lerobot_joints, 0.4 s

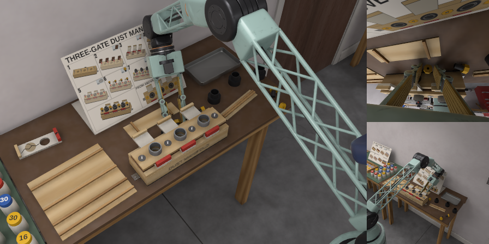R joints 3 64 67 11 88 13, 813 18 29, -60 22 -77, -35 -94 1, 41. Torso joints 153. Camera 69 573 1117, 50 -40 -77, -61 -79 1
{"j1.pos": 3.3, "j2.pos": 64.1, "j3.pos": 66.9, "j4.pos": 10.7, "j5.pos": 87.7, "j6.pos": 13.3, "grip.pos": 23, "t1.pos": 152.8}

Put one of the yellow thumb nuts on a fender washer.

{"j1.pos": 3.3, "j2.pos": 64.0, "j3.pos": 67.5, "j4.pos": 10.7, "j5.pos": 87.2, "j6.pos": 13.2, "grip.pos": 12, "t1.pos": 152.7}
